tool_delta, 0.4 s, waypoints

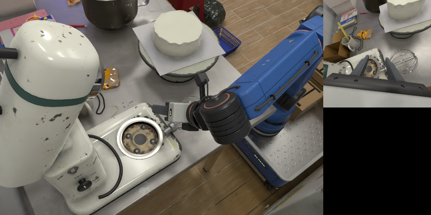R 42 684 419, -40 75 52, 91 36 19, 62. Camera 845, 3 85 53, 100 -4 0

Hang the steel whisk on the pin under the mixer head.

R500519500481467546500
